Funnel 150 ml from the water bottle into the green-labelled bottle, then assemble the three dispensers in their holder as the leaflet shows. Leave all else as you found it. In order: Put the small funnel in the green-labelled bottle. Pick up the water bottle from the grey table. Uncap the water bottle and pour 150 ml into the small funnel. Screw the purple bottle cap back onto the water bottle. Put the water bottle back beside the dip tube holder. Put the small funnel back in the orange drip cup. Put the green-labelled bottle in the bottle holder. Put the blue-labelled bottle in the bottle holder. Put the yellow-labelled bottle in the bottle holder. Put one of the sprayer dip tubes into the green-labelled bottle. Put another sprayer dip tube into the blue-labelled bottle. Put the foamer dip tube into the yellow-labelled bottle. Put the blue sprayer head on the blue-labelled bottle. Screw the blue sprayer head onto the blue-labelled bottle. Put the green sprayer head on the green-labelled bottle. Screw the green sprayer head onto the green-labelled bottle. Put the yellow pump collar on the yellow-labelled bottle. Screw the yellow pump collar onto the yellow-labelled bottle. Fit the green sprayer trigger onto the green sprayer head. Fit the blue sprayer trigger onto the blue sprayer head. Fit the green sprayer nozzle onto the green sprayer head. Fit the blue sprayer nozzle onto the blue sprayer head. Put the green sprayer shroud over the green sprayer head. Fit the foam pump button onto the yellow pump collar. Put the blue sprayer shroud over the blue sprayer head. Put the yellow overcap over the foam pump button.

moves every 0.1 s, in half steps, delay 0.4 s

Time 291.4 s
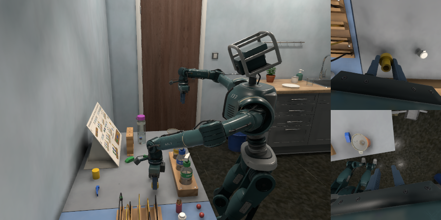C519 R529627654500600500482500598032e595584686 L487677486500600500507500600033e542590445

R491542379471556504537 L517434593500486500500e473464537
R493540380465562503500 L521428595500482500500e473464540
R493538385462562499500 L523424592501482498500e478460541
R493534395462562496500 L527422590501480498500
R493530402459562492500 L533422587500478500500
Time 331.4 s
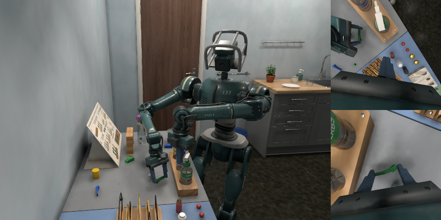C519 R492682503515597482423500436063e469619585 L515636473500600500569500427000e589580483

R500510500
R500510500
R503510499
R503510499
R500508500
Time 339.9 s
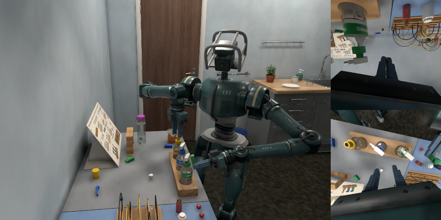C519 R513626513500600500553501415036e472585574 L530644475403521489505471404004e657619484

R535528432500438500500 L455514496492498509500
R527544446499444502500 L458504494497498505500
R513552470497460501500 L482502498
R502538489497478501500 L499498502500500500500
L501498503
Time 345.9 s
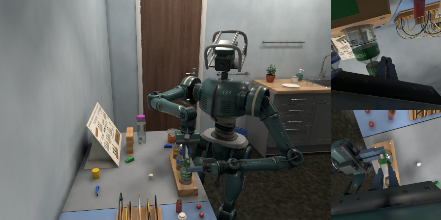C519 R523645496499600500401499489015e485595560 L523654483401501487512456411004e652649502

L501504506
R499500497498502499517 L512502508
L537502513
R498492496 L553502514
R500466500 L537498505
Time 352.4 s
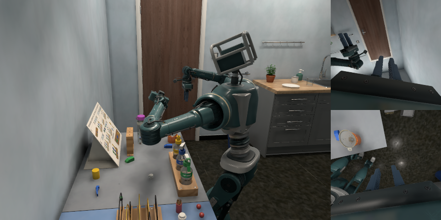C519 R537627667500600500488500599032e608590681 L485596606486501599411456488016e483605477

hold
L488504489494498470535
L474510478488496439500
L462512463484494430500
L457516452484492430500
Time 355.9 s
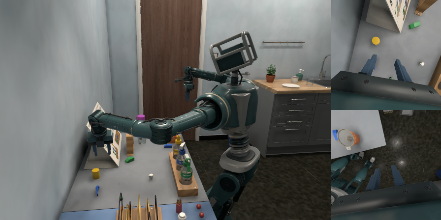C519 R539627668500600500490500599032e610590681 L422646501497596527597496525051e494594458

L493580460482450495500e479512524
L497572479488466497500e483508525
L497546493494482501500e487510516
L499520497
hold
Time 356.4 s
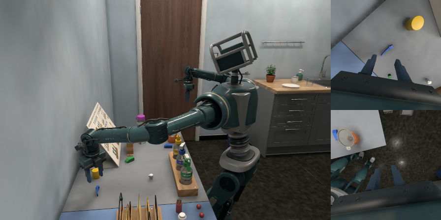C519 R539627668500600500490500599032e610590681 L417667482499600506563496578051e490597463

hold
hold
hold
L509502504500504500500
L520506506
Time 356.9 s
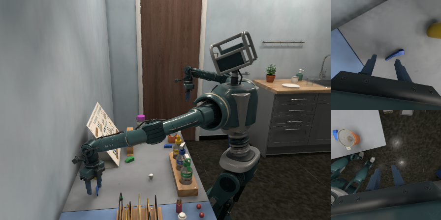C519 R539627668500600500490500599032e610590681 L417678479500600500549500587051e487599467

L517508504501502498500
L506510502499502497492
L500518500
L500526500500500500500
L500528500
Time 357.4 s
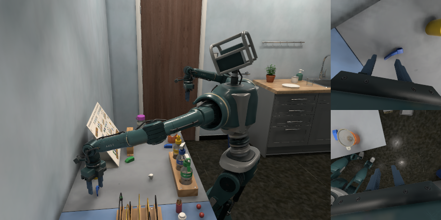C519 R539627668500600500490500599032e610590681 L419678479500600500551500586051e489599465

L500524500
hold
L500504500
hold
L500500500500500500460
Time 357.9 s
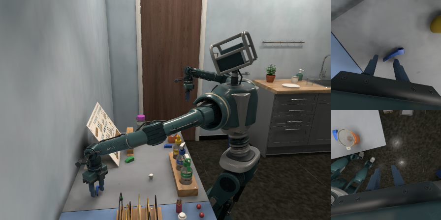C519 R539627668500600500490500599032e610590681 L419684480501600500551500586043e488600466

L500500500500500500460
L500500500500500500460
hold
hold
hold
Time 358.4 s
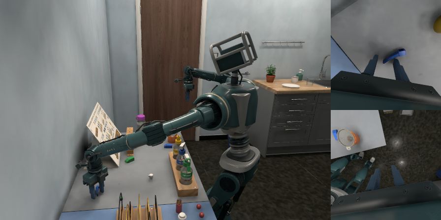C519 R539627668500600500490500599032e610590681 L419685480500600500551500586040e487601467

hold
hold
L500494500
L500484500
L499472502
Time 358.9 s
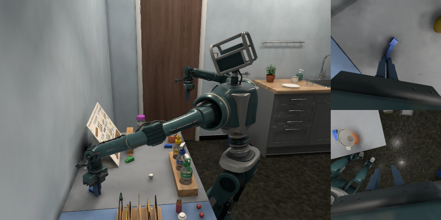C519 R539627668500600500490500599032e610590681 L419685480500600500551500586004e487601467

L500462500
L500466500
L500484500
hold
hold
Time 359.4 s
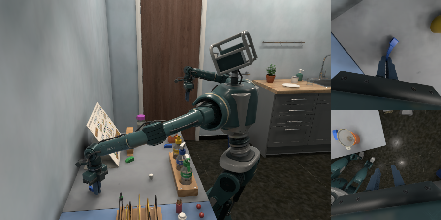C519 R539627668500600500490500599032e610590681 L419682480500600500551500586004e488600466

L499462502
L499422502
L501394503
L499386504
L499384502
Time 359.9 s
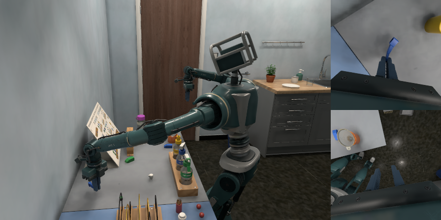C519 R539627668500600500490500599032e610590681 L419678480500600500551500586004e489599465

L499390497
L499406497
L500426500
L500458500
hold
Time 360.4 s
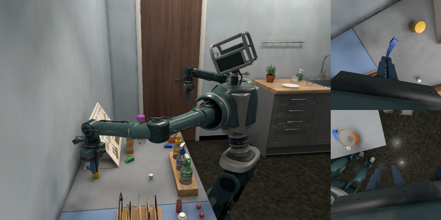C519 R539627668500600500490500599032e610590681 L419651480500600500551500586004e492594461

hold
hold
hold
hold
B500499503
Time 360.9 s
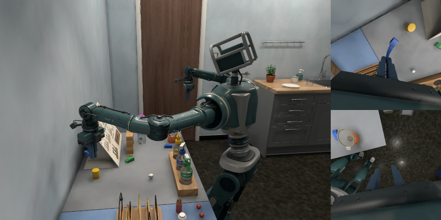C519 R539627668500600500490500599032e610590681 L420635480500600500551500586004e491592461

B500499510
B500498517
B500497524
B500496530
B500496537
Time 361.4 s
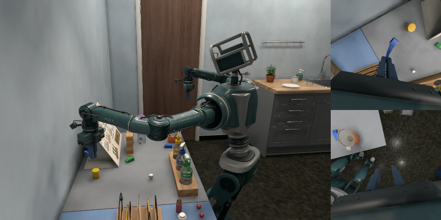C519 R539627668500600500489500599032e610590681 L420635479500600500551500586004e492592461

B500495544
B501494550
B501493555
B500492560
B500492565
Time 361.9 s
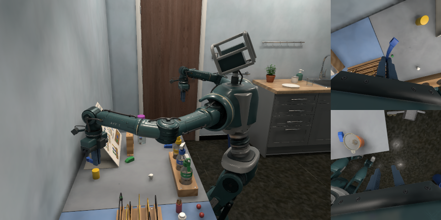C519 R529627663500600500480500598032e598590683 L428635464500600500543500590004e502592453

B501492570
B501491573
B501490577
B501490580
L500498500 B501490582
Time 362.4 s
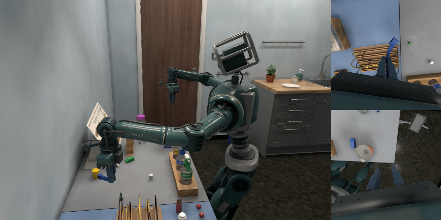C519 R508627650500600500460500592032e572590684 L452635434500600500523500597004e526592439

B501490584
B501490585
B501490586
B500489586
B500489585
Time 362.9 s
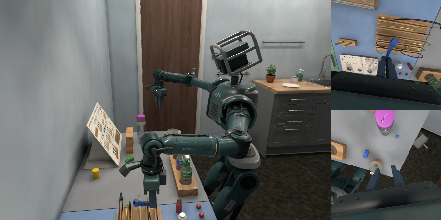C519 R486627626500600500435500576032e537590676 L493635403500600500494500600004e563592429

B501490584
B501490583
B501490581
B501490577
B501491574
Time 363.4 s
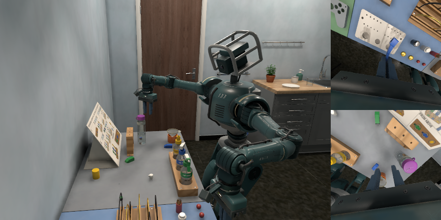C519 R470627592500600500414500552032e503590657 L548635384500600500463500593004e606592430

B501492570
B500492566
B500492561
B500493556
B501494550
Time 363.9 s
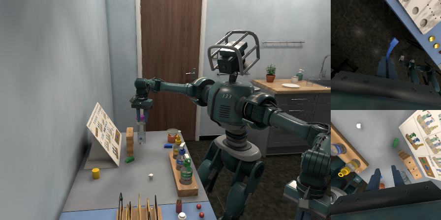C519 R466627559500600500403500525032e478590630 L601635382500600500437500578004e643592443

B501495544
B500495538
B500496532
B500497525
B500498518
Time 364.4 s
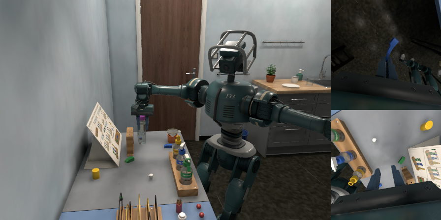C519 R469627534500600500400500503032e466590606 L640635391500600500422500562004e667592460

B500499510
hold
hold
hold
hold
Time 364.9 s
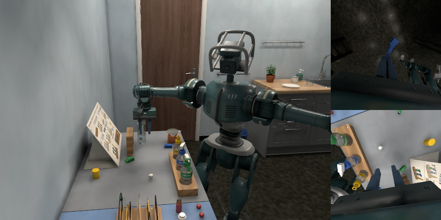C519 R473627522500600500400500492032e461590593 L658635398500600500415500553004e678592470

R503500499500494500504 L494500506
R516498498500470500500 L467504531
R528496497500442500500 L436506561501502503500
R540492498499426502500 L414508579503506509500
R545488497499424502500e502484489 L404508587508510517500
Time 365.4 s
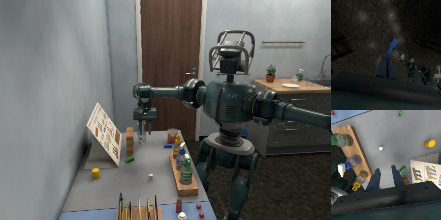C519 R473627521500600500400500491032e461590592 L659635399500600500415500553004e678592470

R548488496500424500500e503474488 L398508588511514524500
R550488497502424501500 L394510588512518529500
R549490499500426500500 L390510586512520532500
R549492499500426500500 L389510585510522535500
R549494499500424500500e506478484 L386512581511522538500
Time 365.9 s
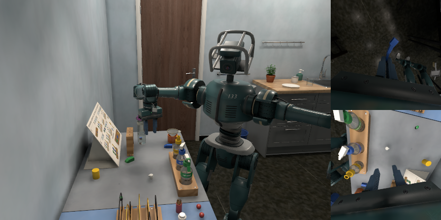C519 R481625520500600499417499444036e461589590 L642637414495600502417494556004e685593476

R550496500500424500500e507476483 L386514578508522542500
R552498501500426500500e506488480 L386518578506524545500
R552502501500426500500 L386520578505524547500
R551506503500424500500 L388520579504522548500
R553510504500424500500 L389522580501520549500
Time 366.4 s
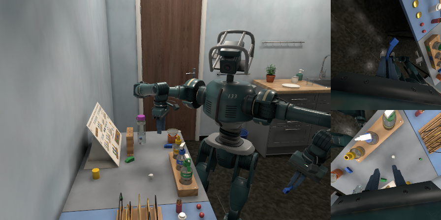C519 R494623520500600500473500404036e463585585 L614640436468594514434467568004e687594479

R552514505500426500500 L393522582500520548500
R550522507500426500500 L398522586498518549500
R546532507500426500500 L401522588498516549500e466518468
R542540506500428500500 L407524589497514548500e455524463
R528550504500444500500 L415522592495512547500
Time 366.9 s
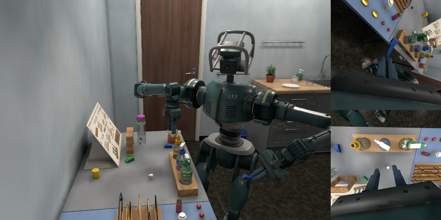C519 R508624520500600500541500409036e464585579 L584645457438573527468444577004e685595476

R515556503500462500500 L423522595495508544500
R506538502500480500500 L429518597494506542500
R502514501500492500500 L436516597493504539500
L442514601493504539500
L448510607493502539500
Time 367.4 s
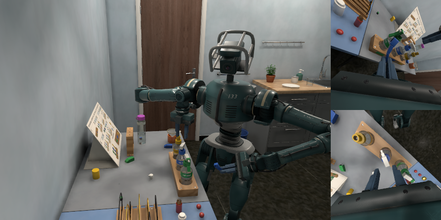C519 R519633522500600500588500452036e466591572 L559651481417541538506440580004e674602468

L452508612495500533500
L457506618495500526500e465616575
L465502614496500517500e461588563
L474498605
L471496584
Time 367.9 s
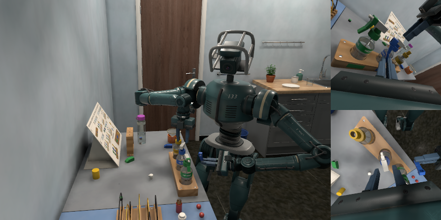C519 R520638522500600500592500460036e466594572 L542654508409511540530451582004e664631472

L458498556
L461502529
L481502511
L496500502
hold
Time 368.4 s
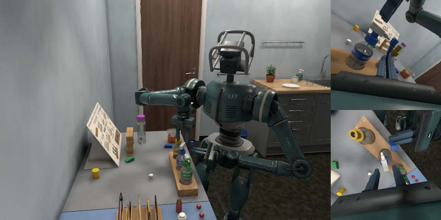C519 R520638522500600500592500460036e466593572 L532655536408500540536457583004e652652483

hold
R497504498500498500494
R496510499
R496524499500498500500
R498534499
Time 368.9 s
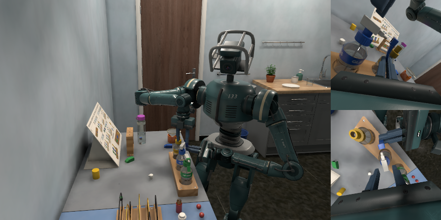C519 R520638522500600500592500460036e466593572 L527655540408500540536457583004e644653481

R500534500
R500526500500500500470
R500514500
hold
hold
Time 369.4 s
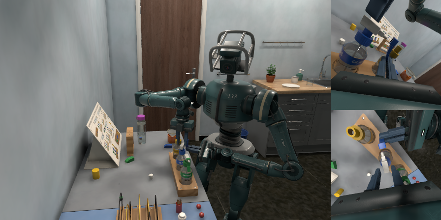C519 R519642522500600500592500461030e466596573 L527655540408500540536457583004e644653481

hold
hold
L498502499
L494504498
L491506499499498497500
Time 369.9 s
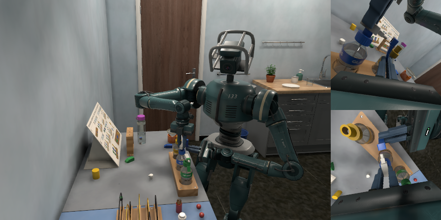C519 R519646522500600500592500461015e466598573 L527655540408500540536457583004e644653481

L491506496
L494504494
L497502493
hold
L499500494
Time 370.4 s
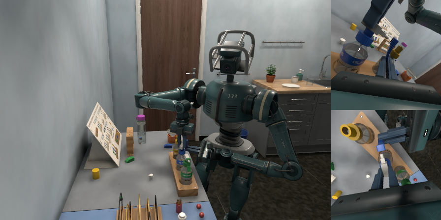C519 R519646522500600500592500461015e466598573 L526655539408501540536457583004e643653481

L496500492
L495500489
R500502500 L495498489
L496500488
L495500489
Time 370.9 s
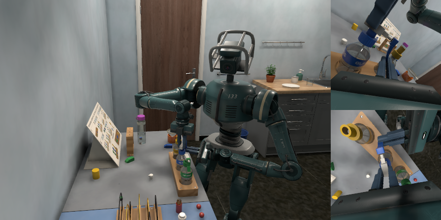C519 R519646522500600500592500461015e466598573 L525656538408502539535457583004e642652480

L495500489
L495500489
L495500489
L495500489
L496500488
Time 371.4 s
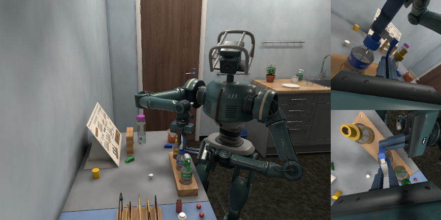C519 R519646522500600500592500461015e466598573 L524656535408502539535457583004e642652479

L496500488
L496500492
L496500492
hold
hold
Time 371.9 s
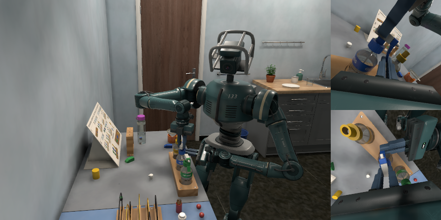C519 R519646522500600500592500461015e466598573 L523656532408502540535457583004e642651479

L497500493501498498512
hold
hold
L497500493503498499500
hold
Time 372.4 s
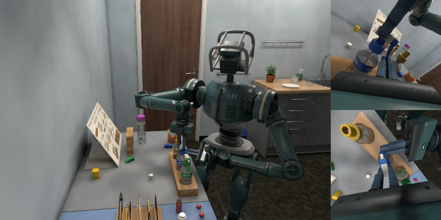C519 R519646522500600500592500461015e466598573 L523656532408502540536458583004e641651478

hold
hold
L499504497
R500502500500500500517 L506504494
L526502486
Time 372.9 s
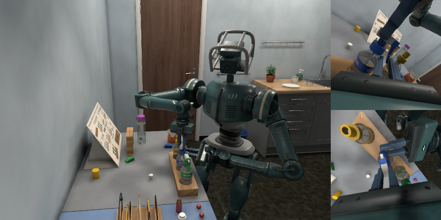C519 R519646522500600500592500461015e466598573 L523655532408501540536457583016e641651478

L547502476
L557502473
R500492500 L553502478
R498468499e497476501 L532500488
R490448493497502501500
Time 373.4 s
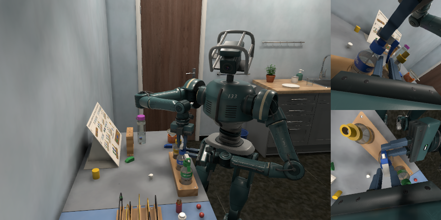C519 R519646522500600500592500461026e466598573 L525655531408501540536457583016e644650479

R461452476491504506500
R428470460486506510504
R406498442481506511500
R396520433478508512500
R397540431477508513500
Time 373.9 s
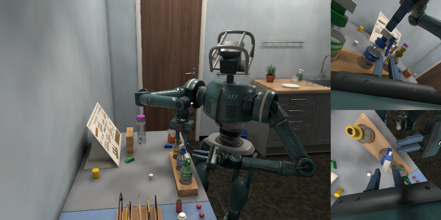C519 R519640521500600499592500461032e465594573 L535656526408502540535457583016e657648482

R401554432476508515500
R404562434476508515500
R406566435477508513500
R407568438475508512500
R407570441475508512500
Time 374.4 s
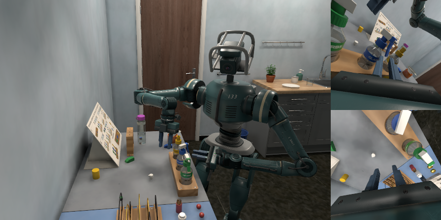C519 R495641507489598483589502455036e463595580 L535656526408502540535457583016e657648482

R406570442478506512500
R411570443479504510500
R422568448480504508500
R436564452484504506500
R456560458489502505500
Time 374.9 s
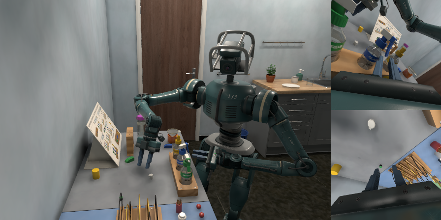C519 R469658490476590464585502448036e464605582 L535656526408502539535457583016e657648482

R474552466
R489530481
hold
hold
hold
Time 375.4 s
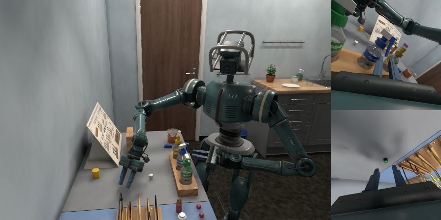C519 R450675477469583453584500445036e467614576 L535656526408502539535457583016e657648482

hold
hold
hold
R501502498
hold
